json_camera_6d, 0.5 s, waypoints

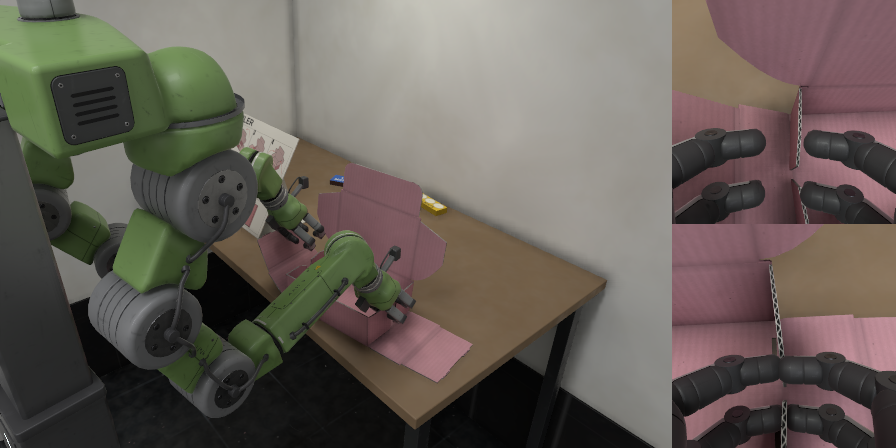R 123 180 1129, 40 49 77, 74 33 -59, 0, tips 18 -7 129, 18 4 127, -18 7 131, -18 -7 131. L -67 37 1260, 41 59 69, 70 28 -66, 22, tips 19 19 130, 18 -19 130, -18 -20 131, -18 19 130. Base. Camera 1541, 0 -87 -49
{"right": {"position": [0.123, 0.180, 1.129], "rotation": [0.541, -0.809, 0.229, 0.738, 0.327, -0.590], "gripper": 0.000, "thumb": [0.018, -0.007, 0.129], "index": [0.018, 0.004, 0.127], "middle": [-0.018, 0.007, 0.131], "ring": [-0.018, -0.007, 0.131]}, "left": {"position": [-0.067, 0.037, 1.260], "rotation": [0.583, -0.755, 0.300, 0.699, 0.279, -0.658], "gripper": 0.022, "thumb": [0.019, 0.019, 0.130], "index": [0.018, -0.019, 0.130], "middle": [-0.018, -0.020, 0.131], "ring": [-0.018, 0.019, 0.130]}, "base": [0.000, 0.000, 0.000]}

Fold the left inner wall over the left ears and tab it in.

{"right": {"position": [0.123, 0.189, 1.133], "rotation": [0.548, -0.800, 0.245, 0.739, 0.326, -0.589], "gripper": 0.000, "thumb": [0.018, 0.007, 0.119], "index": [0.018, -0.016, 0.115], "middle": [-0.018, -0.016, 0.113], "ring": [-0.018, 0.016, 0.113]}, "left": {"position": [-0.130, -0.005, 1.272], "rotation": [0.605, -0.580, 0.546, 0.711, 0.083, -0.699], "gripper": 0.022, "thumb": [0.019, 0.019, 0.130], "index": [0.018, -0.020, 0.130], "middle": [-0.018, -0.019, 0.131], "ring": [-0.018, 0.019, 0.131]}, "base": [0.000, 0.000, 0.000]}
